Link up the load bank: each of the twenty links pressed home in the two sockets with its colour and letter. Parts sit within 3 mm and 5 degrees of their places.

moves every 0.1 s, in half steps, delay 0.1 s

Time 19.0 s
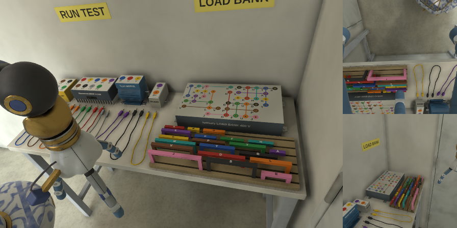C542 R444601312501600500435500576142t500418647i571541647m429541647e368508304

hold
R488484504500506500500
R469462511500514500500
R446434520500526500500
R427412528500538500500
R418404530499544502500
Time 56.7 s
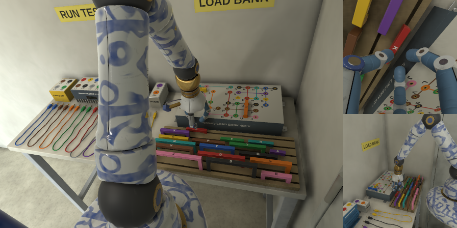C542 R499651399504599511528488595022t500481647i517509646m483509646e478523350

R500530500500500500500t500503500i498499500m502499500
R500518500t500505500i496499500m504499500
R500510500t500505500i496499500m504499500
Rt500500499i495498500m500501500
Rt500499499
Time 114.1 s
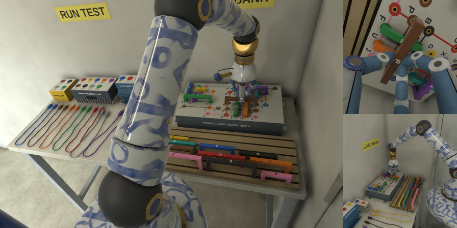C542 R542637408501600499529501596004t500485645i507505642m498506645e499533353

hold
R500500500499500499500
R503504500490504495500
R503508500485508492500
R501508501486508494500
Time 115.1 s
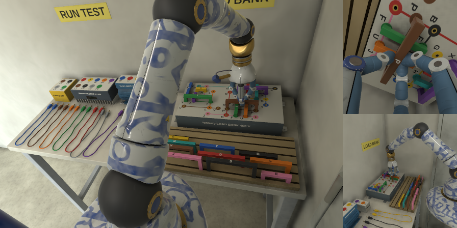C542 R543640408505599491533507594004t500484645i507505642m498505645e497537358

R500512500
R500514500
R500516500
R500516500
R500520500
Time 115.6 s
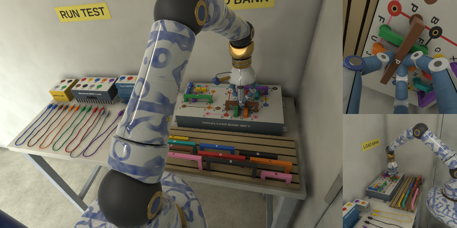C542 R543642408505599491533507594004t500485645i507505642m498505644e497538358

R500524500
R500524500m537475452
R500524500
R500528500
R501500501
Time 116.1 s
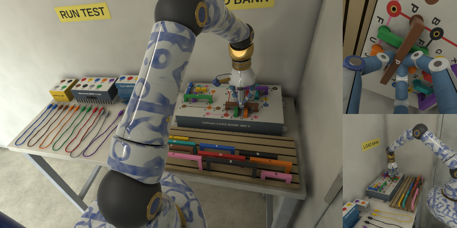C542 R543643408505599491533507594004t500485645i507505642m498505644e498538359

hold
hold
hold
hold
hold
R500502500t500524486i475485480m526482475
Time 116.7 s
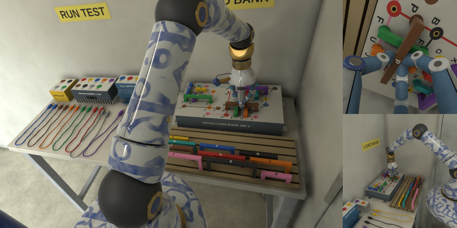C542 R543643408505599490533507594004t500484645i507505642m498506644e498538358

R500500500t500504498i495497498m505496497
Rt500499500i500500501m499500500
Rt500499500i501500500
Rt500499499i501500499m499500499
R499500499t500499499i502501499m499500499
R499494499t500496500i505502501m493503500
R499486499t500494501i507503502m486505501
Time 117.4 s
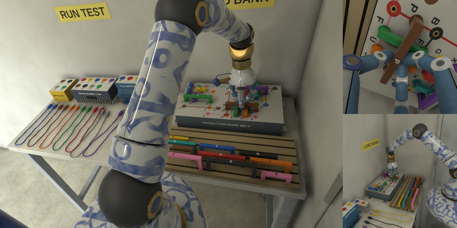C542 R543643408505599491533507594011t500480645i510507643m495508645e497538358

R494472500t500496501i507503503m484504501
R483462496t500501501i504501503m492501502
R450464486499498501500t500504501m498499501
R416474476498498504500m502498501
R388490466497498506500t500507497i491495496m509495496
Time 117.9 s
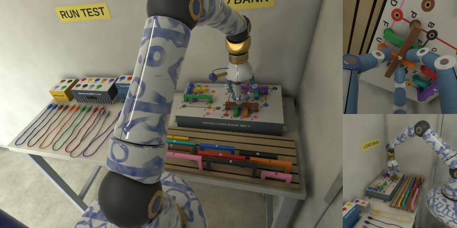C542 R535635406504599490532508594025t500479647i517510647m482511647e491530353

R376504462496498504500t500502500i499500500m501499500
R370514461496498504500
R367520461497498506500
R369524460495498507500
R374526460
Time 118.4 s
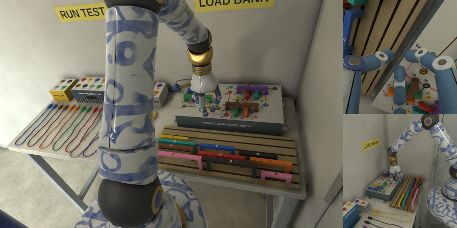C542 R502638397501599489530511595021t500481647i516509647m484509647e477521346

R391528467496498504500
R412526472497498506500
R440524482497498506500
R464520490i501500500
R485512495
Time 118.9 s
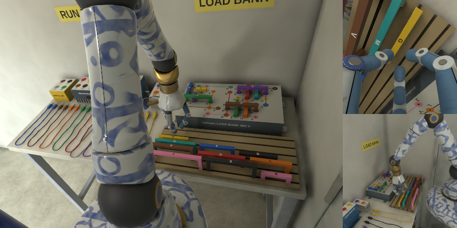C542 R479644389498599486529514595021t500481647i516509647m484509647e471520347

R496504498
hold
hold
R500520500499500501500
R500538500498500504500
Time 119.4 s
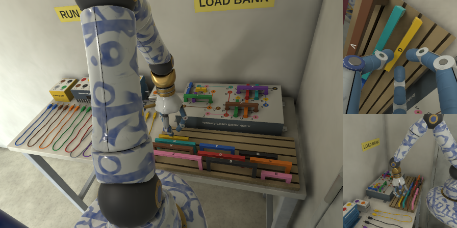C542 R477647389497599485529515595022t500481647i517509647m484509647e471521348

R500540503
R501528501t500503500i497499500m503499500
R501516504t500506500i495498500m505498500
R502508509t500501500
R501504507i495497500m505497500
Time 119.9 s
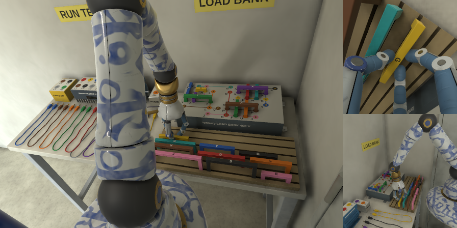C542 R478654390496599485528516595016t500483648i514509647m487509647e472525353

Rt500499499i495496499m501499499
Ri495496499
Ri495496499
Ri495496499
Ri495496499
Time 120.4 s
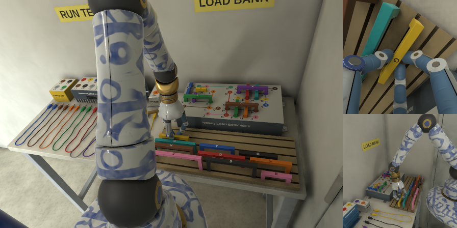C542 R478654390496599485528516595013t500481647i509506647m488508646e472525353

Rt500502499i498498499
Rt500518491i480488485m518489488
R501494501t500532480i465479465m534480470
R501484501t500539470i460474448m539477455
R501474501i462475451m536478458
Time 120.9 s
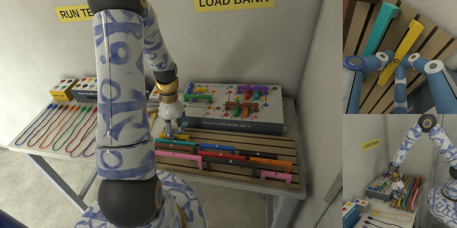C542 R478653391496599485528516595004t500484646i504505645m494505643e472524353

R501468501i463475452
R505454506t500536472m535477459
R515436511t500536473
R546428521501500499500
R579430533504500499500
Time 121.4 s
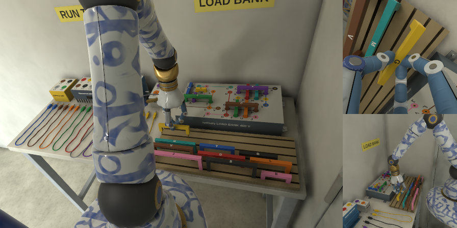C542 R482639393496599486528515595004t500485645i503506645m494506643e473519345

R606444545506500497500
R621460550506500497500
R628474551506500497500
R632484553506500497500
R632492553507500496500
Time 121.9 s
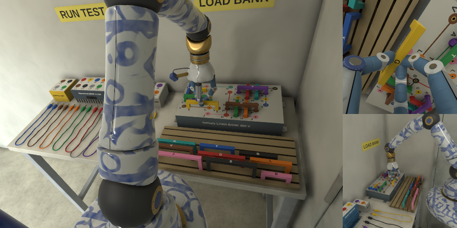C542 R514628406497600491528510595004t500485645i503506645m494506643e484524349

R631498554507500496500
R631504554509500498500
R628512551509500498500
R613524544509500495500
R590532537509500495500
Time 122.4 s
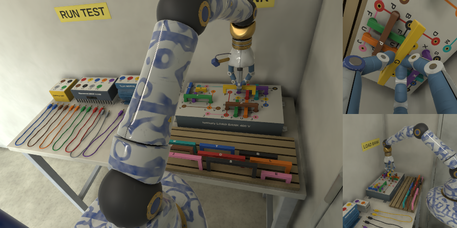C542 R547630419500600496528504596004t500485645i503506645m494506643e502541359

R554536524
R525534512504500499500
R507522505
R501508501
R500502500501500499500
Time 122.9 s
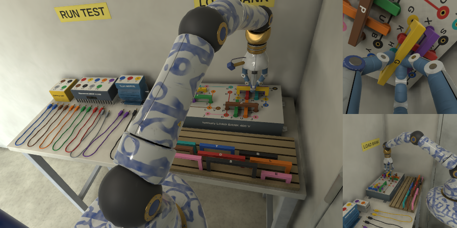C542 R555637422501600499528501596004t500485645i503506645m494506643e507549362

R499500501
hold
R499504499503498500500
R499508499504496502500
R499510499504496502500
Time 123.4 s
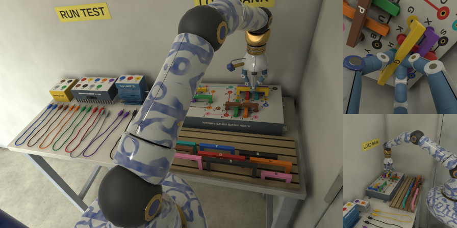C542 R555638422501600501527499596004t500485645i503506645m494506643e507548361

R500510500
R500510500
R500510500i464473452
R500512500
R501516501
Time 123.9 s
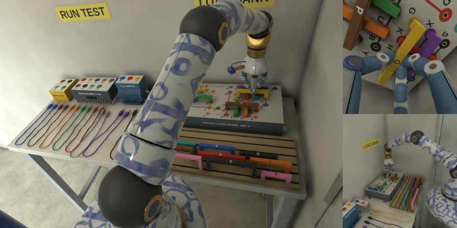C542 R555640422500600502526498597004t500485645i503505645m494506643e508549361

R500518500
R500518500
R500522500
R501524501
R501528501i463475452
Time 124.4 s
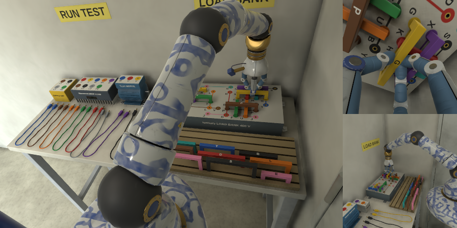C542 R555642422501600502526498597004t500485645i503505645m494506642e508550361

R501532501
R501528501
R501502501
hold
hold
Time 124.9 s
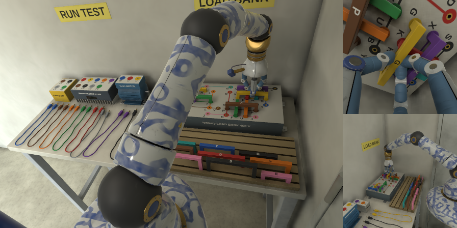C542 R555642422500600501526499597004t500485645i503506644m494506643e508550361

hold
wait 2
R501502501t500520489i477484480m521486483
R501500501t500499500i499500500m501500500
Ri501500500m499500500
R500500500t500499500i501501500m499501500
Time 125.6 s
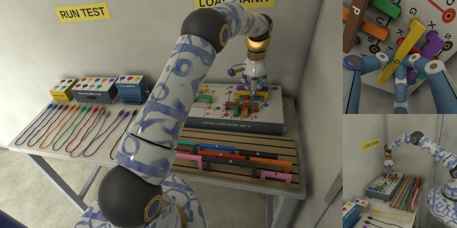C542 R555642422500600502526498597008t500482645i505507646m493507644e508550361

Rt500500499i501500499m499500499
R500500500t500499499i501501499m499501499
R500496500t500497499i502501499m498501500
R500486500m498501500
R499472496
R496464484499500501500t500499502i509501502m493501504
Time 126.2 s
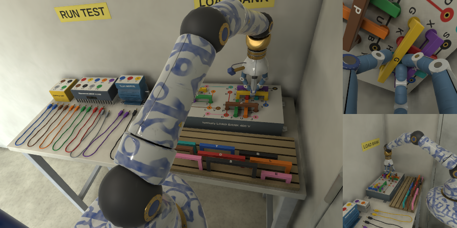C542 R555639422500600502526498597014t500479644i507508645m490508643e507548361

R492464456496500501500t500500502i509501502
R488474424493500501500t500501502
R484488396492502500500t500499500i502500500m499500500
R480504380490502501500t500502500i501501500m499501500
R476514373491500502500
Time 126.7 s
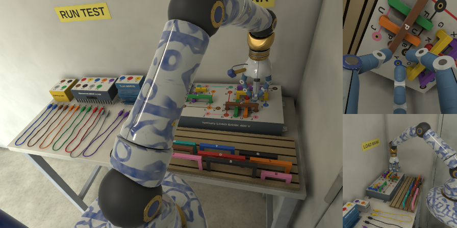C542 R552635401500600497527503596022t500478646i515509646m484509646e503533350

R478520374491500502500
R480526374489502502500t500501500i501500500
R480528380489502502500
R482528394490502501500
R486526416491502502500
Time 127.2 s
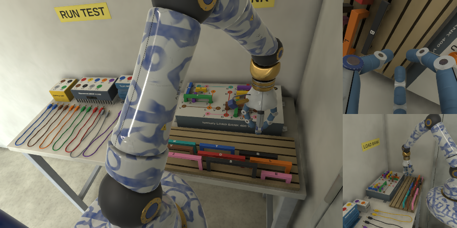C542 R546641369499599489528511595022t500480646i517510646m484510647e500523338

R490524444491502502500
R494522467
R498512486
hold
R500500500
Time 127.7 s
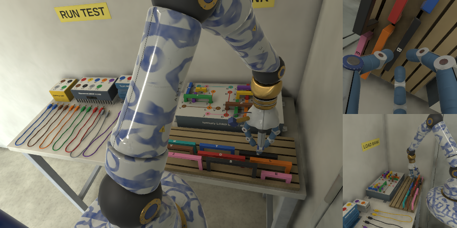C542 R544645360497599486529514595022t500480646i517510646m484510647e500523337

R500500500
R500504500
R501522499499500501500
R501540499
R501540499
R500528500t500502500i498499500m502498500
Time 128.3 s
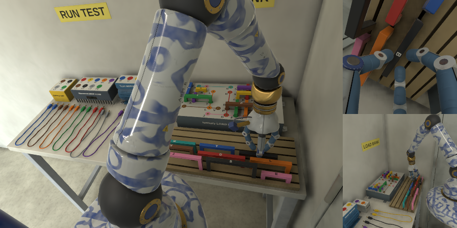C542 R545652360497599485528516595022t500481646i517510646m484510647e504526340

R501516504t500504500i496498500m504497500
R502510509t500504500m504497500
R502504509t500499500i496497500m505497500
Rt500499500i496497500m505497500
Ri501500500m505497500
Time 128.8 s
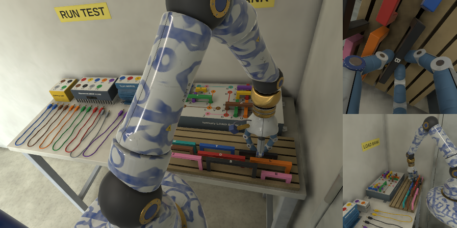C542 R545654361497599485528515595015t500481647i512507647m488507647e505528342

Rm506497500
Ri502501500m506496499
Ri499500500
Rt500517492i480488488m520488485
Rt500531480i464479469m534479465
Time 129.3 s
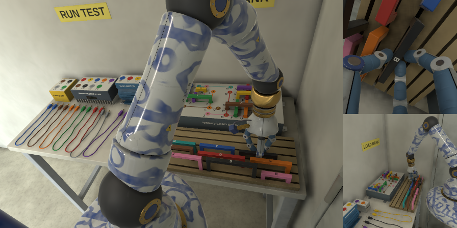C542 R545654361497599485528515595009t500481647i510506645m495505647e505528342

R500494500t500540470i460477454m540475448
R500484500t500538471i463478456m538476451
R500476503i463478457
R501468504i464478458
R501456510
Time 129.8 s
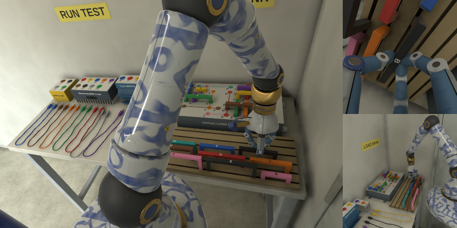C542 R545650362497599485528515595004t500484645i506505643m497505645e503526340

R501446518
R499438544501500499500
R498434572506500497500
R498438596509500498500
R499444609507500499500
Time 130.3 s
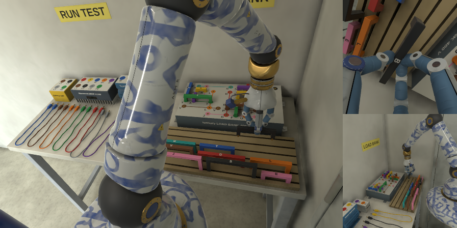C542 R545634376499599489529511595004t500484645i506505643m497505645e497523339

R499454617507500499500
R497466622509500498500
R498484623511500498500
R500502616511500498500
R500530589510500496500
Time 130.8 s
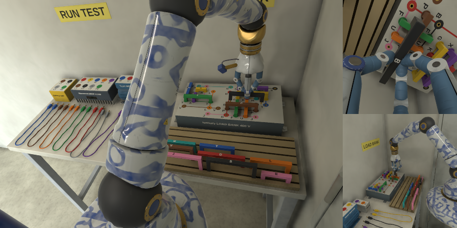C542 R545627408500600496529504596004t500484645i506505643m497505645e499532352

R499550558509498498500
R500550527
R502540509
R501520499
R500508497
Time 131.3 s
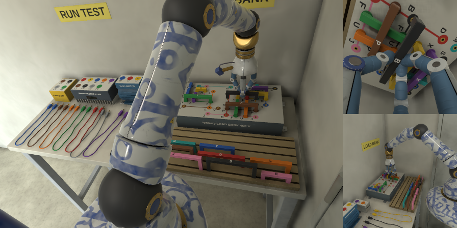C542 R545637416501600499528500596004t500484645i506505643m497505645e501539357

hold
hold
R500500500500502500500
R503502500496504496500
R504506502492506494500
